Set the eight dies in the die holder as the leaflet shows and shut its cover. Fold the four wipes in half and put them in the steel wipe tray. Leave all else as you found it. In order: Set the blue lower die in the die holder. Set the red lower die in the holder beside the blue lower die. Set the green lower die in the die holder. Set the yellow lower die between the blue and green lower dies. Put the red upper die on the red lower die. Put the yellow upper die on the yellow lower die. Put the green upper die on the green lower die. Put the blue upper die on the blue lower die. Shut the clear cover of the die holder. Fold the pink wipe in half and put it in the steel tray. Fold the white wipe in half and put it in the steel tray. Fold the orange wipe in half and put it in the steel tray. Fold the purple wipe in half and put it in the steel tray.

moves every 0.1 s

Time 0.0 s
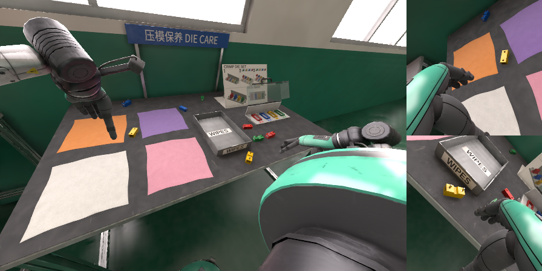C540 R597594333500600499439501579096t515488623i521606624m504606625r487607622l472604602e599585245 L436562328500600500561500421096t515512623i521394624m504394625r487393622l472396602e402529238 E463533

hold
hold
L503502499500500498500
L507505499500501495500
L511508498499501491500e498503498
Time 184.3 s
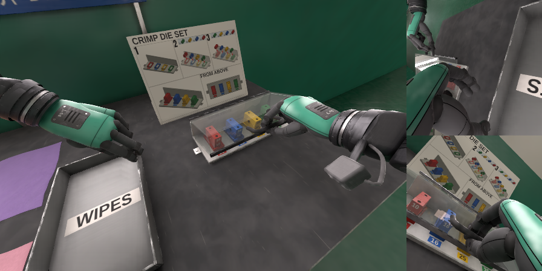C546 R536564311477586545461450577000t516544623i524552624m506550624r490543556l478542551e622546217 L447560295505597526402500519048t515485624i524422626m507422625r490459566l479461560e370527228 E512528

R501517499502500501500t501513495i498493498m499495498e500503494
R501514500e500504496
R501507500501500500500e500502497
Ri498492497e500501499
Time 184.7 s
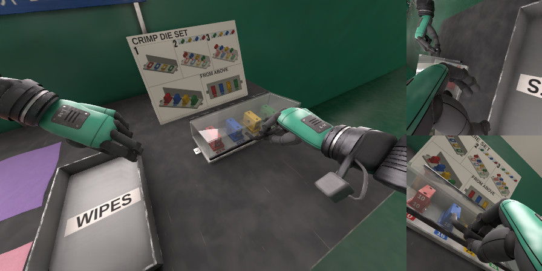C546 R536569311476585547462447576000t516544623i523553625m505550624r490543556l478542551e622547215 L447560295505596526402500519048t515485624i524422626m507422625r490459566l479461560e370527228 E512528

hold
R501500501
R501501501
R501503500
R500506500501500501500
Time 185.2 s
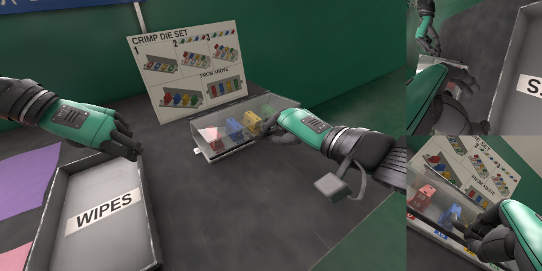C546 R536569311476585547461447576000t516544623i523552625m505549624r490543556l478542551e622547215 L447560295505596526402500519048t515485624i524422626m507422625r490459566l479461560e370527228 E512528

R500508501
R500508501
R500507501501500500500
R500505501
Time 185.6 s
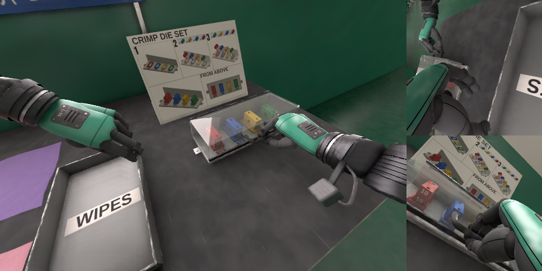C546 R536572311476584548462446575000t516544623i523552625m505549624r490543556l478542551e622549215 L447560295505596526402500519048t515485624i524422626m507422625r490459566l479461560e370527228 E512528

R500504501
R500503501
hold
hold
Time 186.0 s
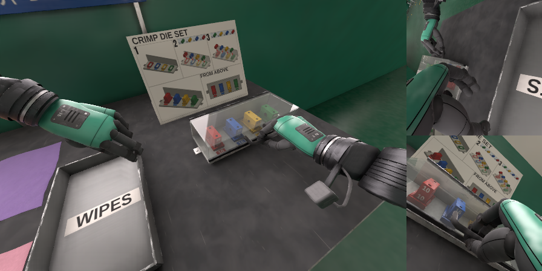C546 R536574312476584549462446575000t516544623i523552625m505549624r490543556l478542551e622550215 L447560295505596526402500519048t515485624i524422626m507422625r490459566l479461560e370527228 E512528

hold
R500501501t500507498i499496499m500498499
Rt500501500i500500501m500499500
Rt500499500i500501500m500501500
Rt500499500i500502500m500502500
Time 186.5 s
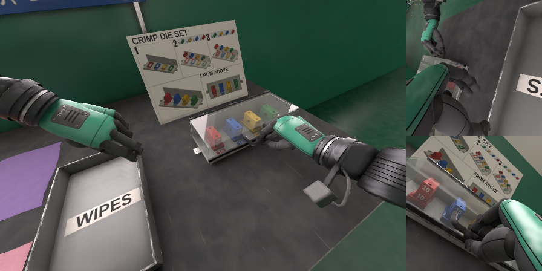C546 R536575312476584549462446575000t516542624i523553626m505550624r490543556l478542551e622550215 L447560295505596526402500519048t515485624i524422626m507422625r490459566l479461560e370527228 E512528

Rt500498499i500503499m500503499
Rt500495500i500505500m500507501r500499502l500499501
Rt499488500i500510500m500512501r500497503l501498505
Rt499488501i500510500m501512501r500498506l500498503
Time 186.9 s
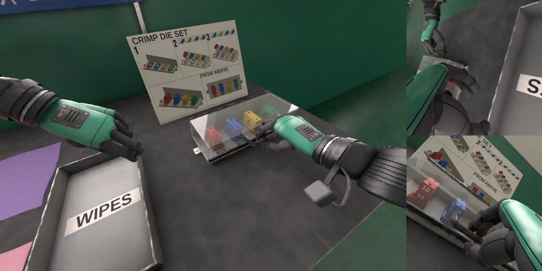C546 R536575312476584549462446575005t516537624i523558625m505557625r490541558l478541552e622550215 L447560295505596526402500519048t515485624i524422626m507422625r490459566l479461560e370527228 E512528

Rr500499504l501498506
Rm501506501
Rt500498500m501506502r500500502l501499504
Rm501507502r500500502
Rm501508502r500500502l500500502
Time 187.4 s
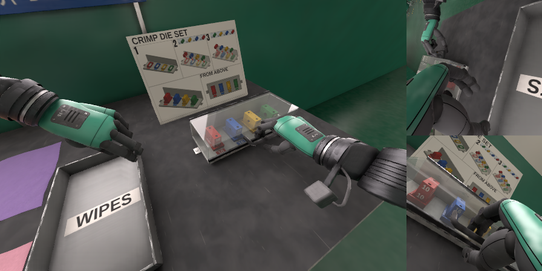C546 R536575312476584549462446575021t515528624i523566625m506562624r490540564l478539559e622550215 L447560295505596526402500519048t515485624i524422626m507422625r490459566l479461560e369527228 E512528

Rr500500502
Rm500509502r500500502
Rr500500502
Rm500510502
Rm500510503
hold
Rm501511503
Rm501511503
R500495500499500499500m501511503
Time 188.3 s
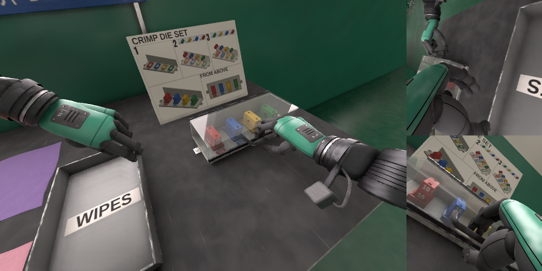C546 R536575311476584549462446575022t515528624i523566625m506564625r490540566l478539560e622550215 L447560295505596526402500519048t515485624i524422626m507422625r490459566l479461560e369527228 E512528

R501488497496500498500m501512503
R503481494494499497500
R504479493492497496500
R505479494491495495500m500504500
